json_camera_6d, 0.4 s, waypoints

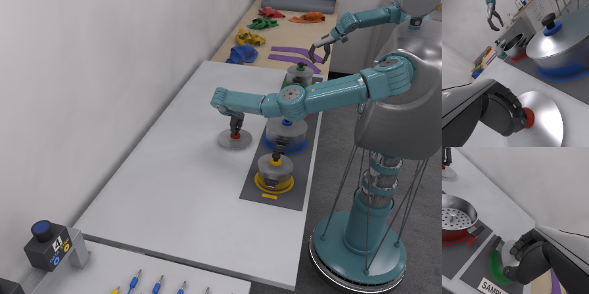R 471 -416 1844, 0 80 60, -93 -22 29, 26, tips 15 26 124, 21 67 125, 4 67 125. L 61 -73 1584, 0 80 60, -44 54 -72, 20, tips 15 -29 124, 22 -65 125, 4 -65 125. Base. Camera 1796, 0 -80 -60
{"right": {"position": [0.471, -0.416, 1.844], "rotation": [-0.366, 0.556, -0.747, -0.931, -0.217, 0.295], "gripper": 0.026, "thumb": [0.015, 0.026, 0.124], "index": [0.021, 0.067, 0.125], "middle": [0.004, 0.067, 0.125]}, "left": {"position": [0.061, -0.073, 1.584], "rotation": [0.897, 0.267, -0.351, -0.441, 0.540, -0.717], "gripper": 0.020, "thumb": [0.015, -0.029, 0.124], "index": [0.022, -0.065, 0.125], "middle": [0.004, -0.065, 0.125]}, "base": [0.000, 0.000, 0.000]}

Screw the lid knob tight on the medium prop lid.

{"right": {"position": [0.471, -0.416, 1.844], "rotation": [-0.366, 0.556, -0.747, -0.931, -0.216, 0.295], "gripper": 0.026, "thumb": [0.015, 0.026, 0.124], "index": [0.021, 0.067, 0.125], "middle": [0.004, 0.067, 0.125]}, "left": {"position": [0.061, -0.072, 1.585], "rotation": [0.923, 0.226, -0.310, -0.384, 0.556, -0.738], "gripper": 0.023, "thumb": [0.016, -0.027, 0.124], "index": [0.022, -0.065, 0.125], "middle": [0.004, -0.067, 0.125]}, "base": [0.000, 0.000, 0.000]}
